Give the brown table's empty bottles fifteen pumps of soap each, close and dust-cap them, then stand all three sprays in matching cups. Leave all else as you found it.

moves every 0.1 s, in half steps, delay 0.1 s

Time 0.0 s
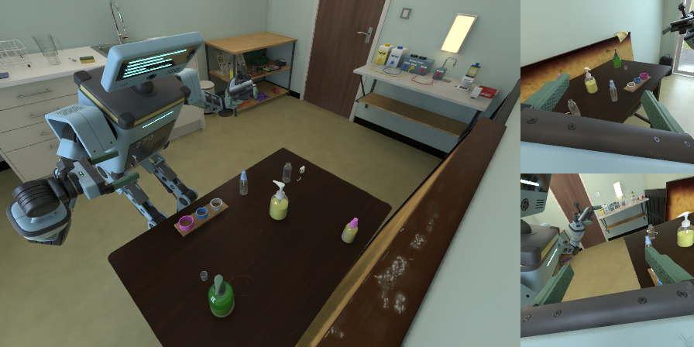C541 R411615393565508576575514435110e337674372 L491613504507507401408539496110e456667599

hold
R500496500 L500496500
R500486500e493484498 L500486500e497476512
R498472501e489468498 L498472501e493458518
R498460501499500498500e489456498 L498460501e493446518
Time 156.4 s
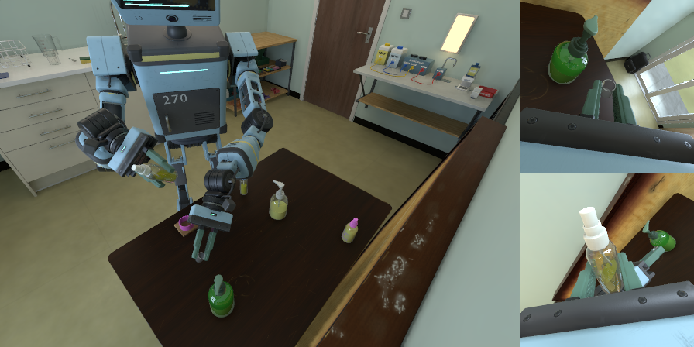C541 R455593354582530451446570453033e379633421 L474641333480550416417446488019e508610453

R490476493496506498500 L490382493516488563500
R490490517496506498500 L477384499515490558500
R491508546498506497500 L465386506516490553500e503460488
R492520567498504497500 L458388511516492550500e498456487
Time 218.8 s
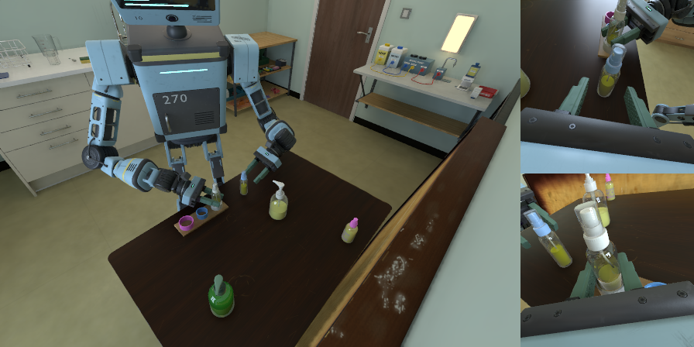C541 R476669408595528485484500401033e352650443 L502664435436553444434500575056e521655538

hold
hold
hold
hold
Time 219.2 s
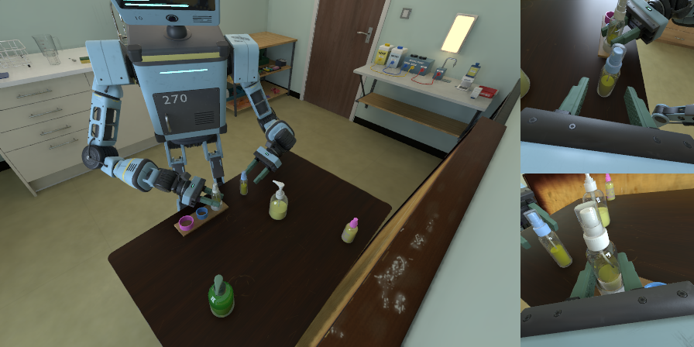C541 R476669408595528485484500401033e352650443 L502664435436553444434500575056e521655538

hold
hold
hold
hold
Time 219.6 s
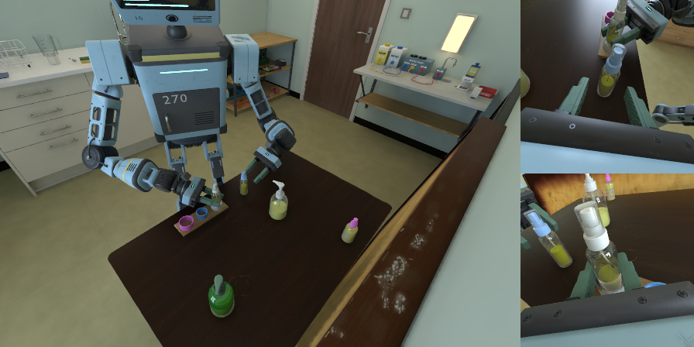C541 R476669408595528485484500401033e352650443 L502664435436553444434500575056e521655538

hold
hold
hold
hold
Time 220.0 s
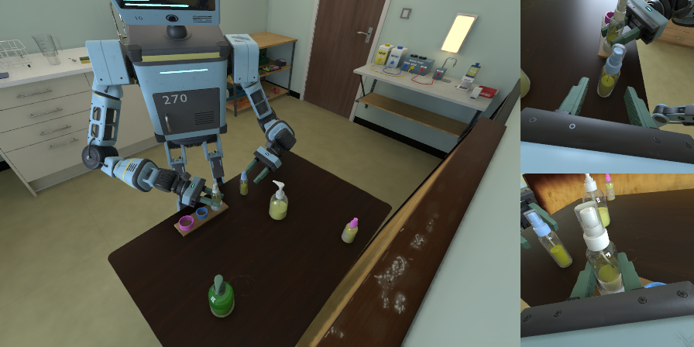C541 R476669408595528484484500401033e352650443 L502664435436553444434500575056e521655538

hold
hold
hold
hold
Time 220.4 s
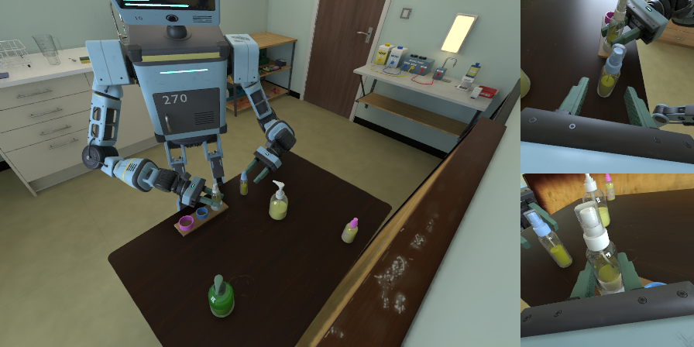C541 R476669408595528484484500401033e352650444 L502664435436553444434500575056e521655538

hold
hold
hold
hold
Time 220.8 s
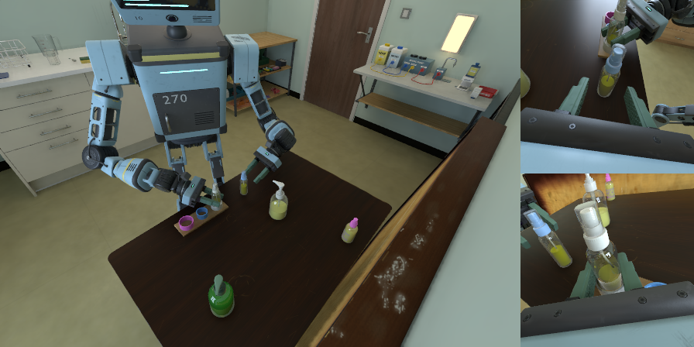C541 R476669408595528484484500401033e352650444 L502664435436553444434500575056e521655538

hold
hold
hold
hold
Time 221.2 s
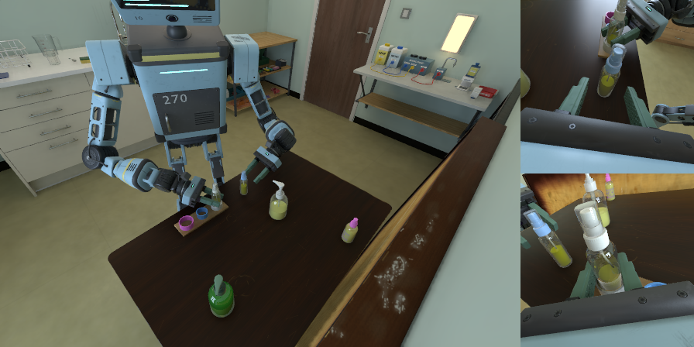C541 R476669408595528484484500401033e352650444 L502664435436553444434500575056e521655538

hold
hold
hold
hold
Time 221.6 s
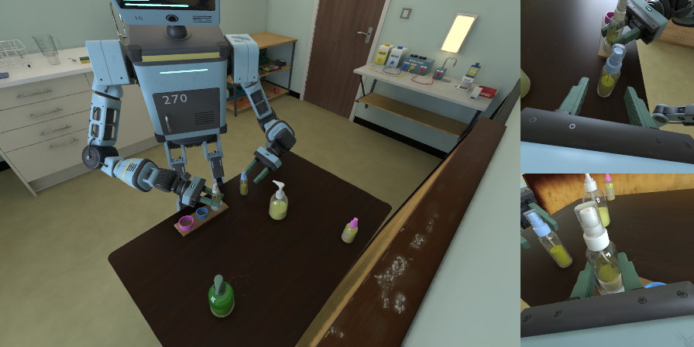C541 R476669408595528484484500401033e352650444 L502664435436553444434500575056e521655538

hold
hold
hold
hold
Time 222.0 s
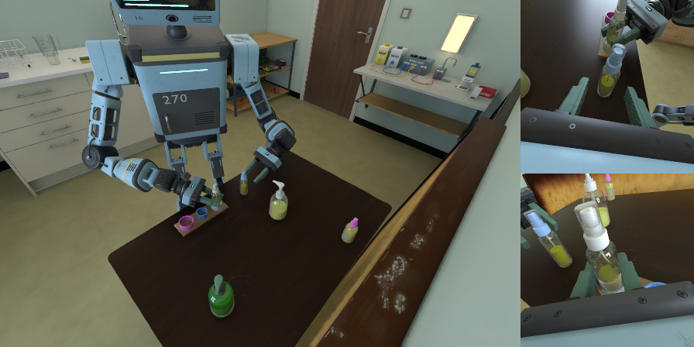C541 R476669408595528484484500401033e352650444 L502664435436553444434500575056e521655538

hold
hold
hold
hold
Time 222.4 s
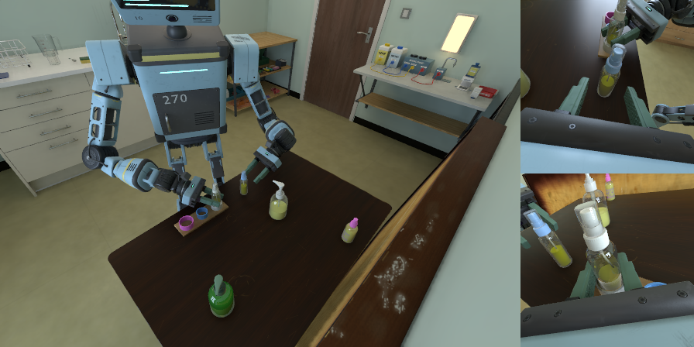C541 R476669408595528484484500401033e352650444 L502664435436553444434500575056e521655538

hold
hold
hold
hold
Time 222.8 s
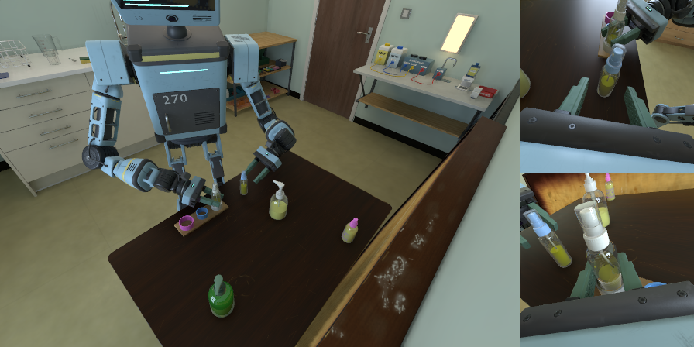C541 R476669408595528484484500401033e352650444 L502664435436553444434500575056e521655538

R500500500500500500500
hold
hold
hold
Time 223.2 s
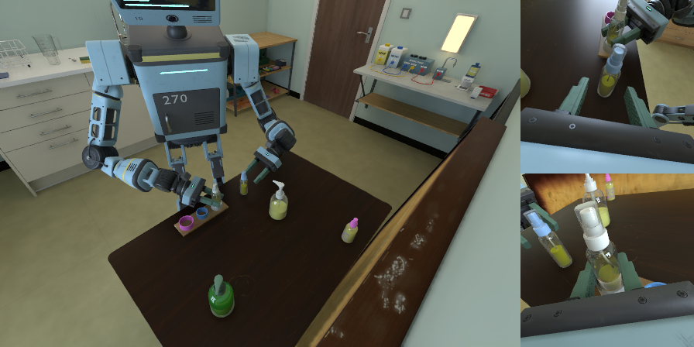C541 R476669408595528484484500401033e352650444 L502664435436553444434500575056e521655538

R502500499500500500514
hold
hold
hold
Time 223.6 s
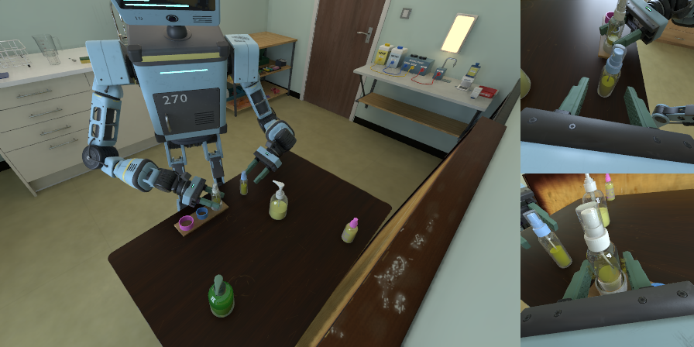C541 R476669408595528484484500401047e352650444 L502664435436553444434500575056e521655538

R498502501
R491502501
R485502503500500503500
R488502504 Le527486510
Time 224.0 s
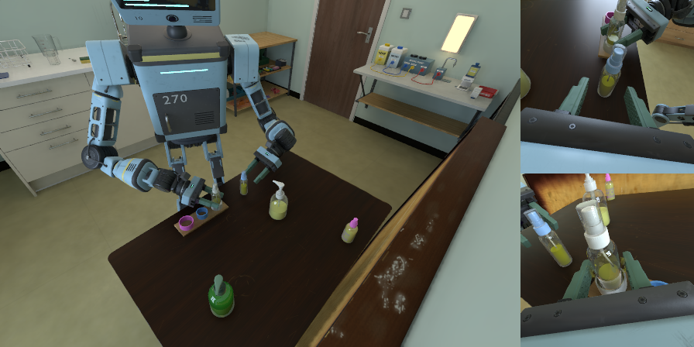C541 R474669408595528484484499401047e350650444 L502664435436553444434500575056e521655538

Le557470518
L500500500e567460518
Le567456513
Le567452511
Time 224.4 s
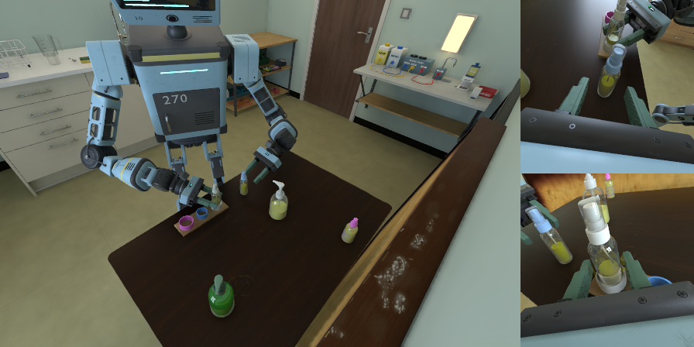C541 R474669409595529484484499401047e350650444 L502664435436553444434501575056e534647541

Le562452507
Le558450502
Le555448497
R500500500 Le552446494
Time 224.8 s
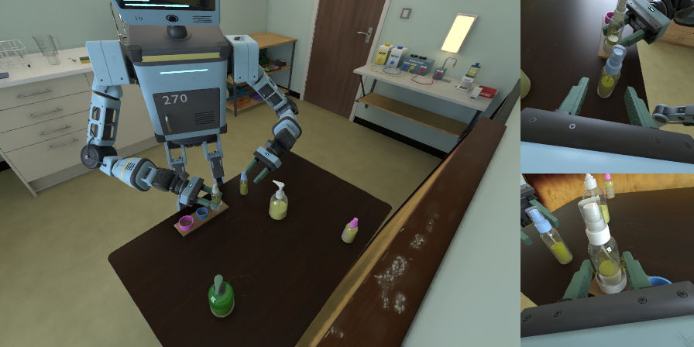C541 R474669409595529484484499401047e350650444 L502664435436553444434501575056e547637542

Le547448490
Le542450489
L498500501e537452486
Le534454485
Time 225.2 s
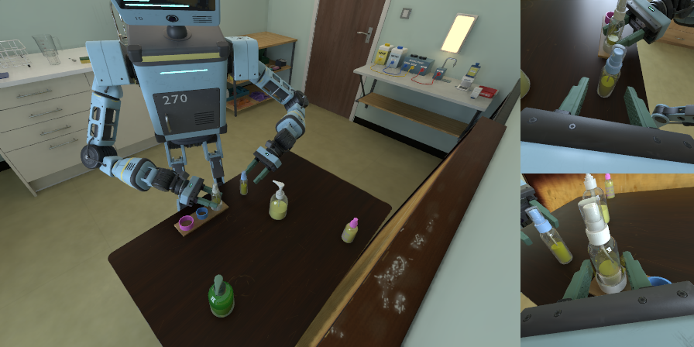C541 R474669409595529484484499401047e350650444 L502664435437553444434501575056e557625540

Le528458484
Le525460484
L500500500e523460484
L500502500501500502500e520464483
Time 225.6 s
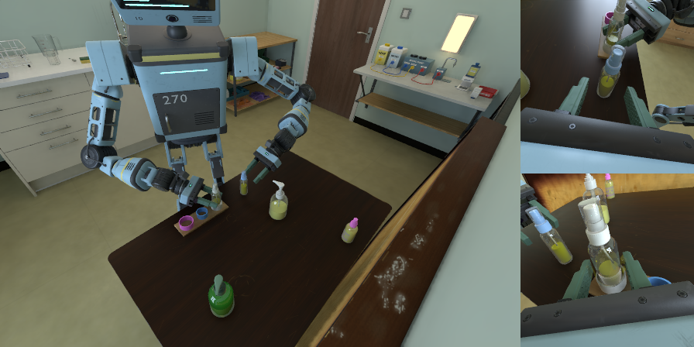C541 R474669409595529484484499401047e350650444 L502664435436553444434501575056e562616536

Le517466483
Le515470484
Le512472486
Le511472485
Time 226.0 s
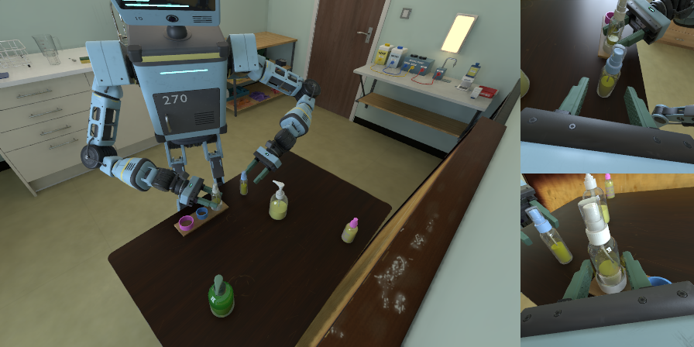C541 R474669409595529484484499401047e350650444 L502664435436552444434500575056e566610533

Le511472485
Le509476486
Le508476484
L500500500e507476485
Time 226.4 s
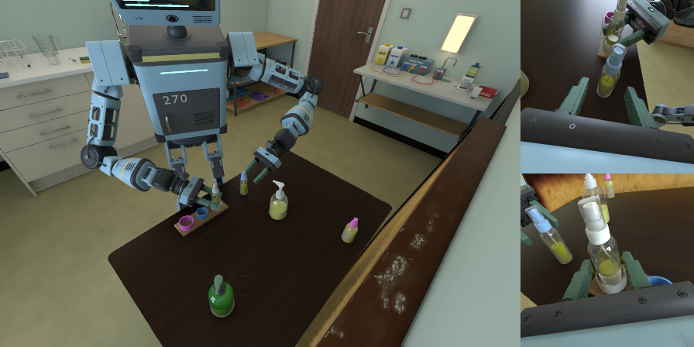C541 R474669409595529484484499401047e350650444 L502664435436552444434500575056e568604529

Le507478485
Le507478485
Le505480486
Le505480486
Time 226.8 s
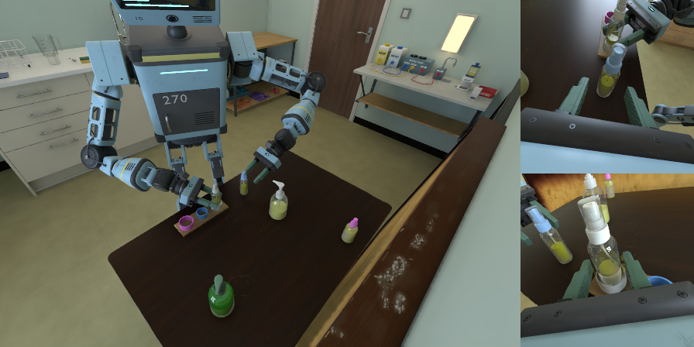C541 R474669409595529484484499401047e350650444 L502664435436552444434500575056e569599526

Le504480485
R493498500
R474486502 L500498503
R451482501 L501504512502496499500
